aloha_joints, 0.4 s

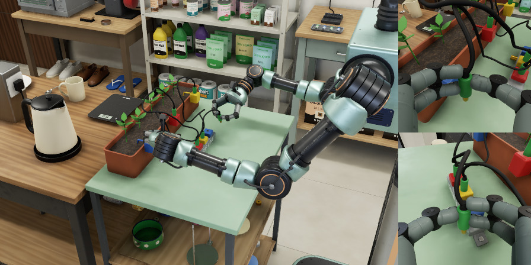R joints 16 11 80 72 -75 8, 583 -117 919, 34 84 -43, 94 -33 9, 7, tips 0 -14 129, 12 9 130, -12 11 131. L joints 28 12 73 68 -68 17, 682 157 981, 52 -75 -42, -84 -52 -12, 7, tips 0 14 129, 12 -9 130, -12 -11 131. Torso joints 761. Base. Camera 32 1254 1827, 35 -76 -55, -91 -41 -2
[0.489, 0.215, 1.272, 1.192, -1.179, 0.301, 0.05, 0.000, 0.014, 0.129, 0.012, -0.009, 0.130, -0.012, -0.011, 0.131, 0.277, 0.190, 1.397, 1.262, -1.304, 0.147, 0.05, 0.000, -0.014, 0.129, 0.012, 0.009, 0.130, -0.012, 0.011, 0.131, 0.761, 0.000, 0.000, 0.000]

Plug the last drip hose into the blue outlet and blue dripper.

[0.615, 0.152, 0.939, 1.444, -1.019, 0.064, 0.00, 0.000, -0.008, 0.112, 0.012, 0.008, 0.118, -0.012, 0.009, 0.118, 0.368, 0.127, 1.122, 1.481, -1.224, -0.066, 0.00, 0.000, 0.003, 0.118, 0.012, -0.006, 0.122, -0.012, -0.006, 0.121, 0.761, 0.000, 0.000, 0.000]
